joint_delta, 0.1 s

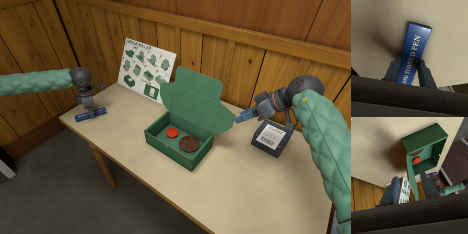R joints 104 43 -97 74 -40 81 -54, 906 -215 205, -15 67 -73, -98 2 22, 44. L joints 99 69 -100 108 93 -92 10, 703 461 15, -9 4 -100, -48 -88 0, 35. Torso joints 460. Base. Camera 361 -347 697, 57 45 -69, 60 -80 -2

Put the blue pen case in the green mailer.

L513500504500509486500495
